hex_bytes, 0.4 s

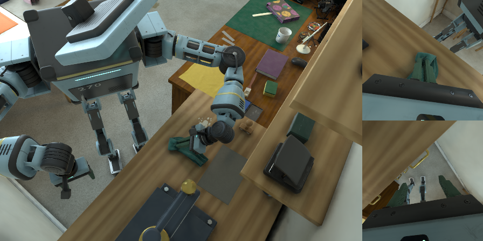R -325 858 273, 0 100 0, -90 0 -44, 80. L 35 916 457, -74 67 8, 11 0 99, 7. Base. Camera 1827, 4 85 53, 100 -4 0

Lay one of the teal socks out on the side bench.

80080080080080080045C72D80080E80594781286B800800800
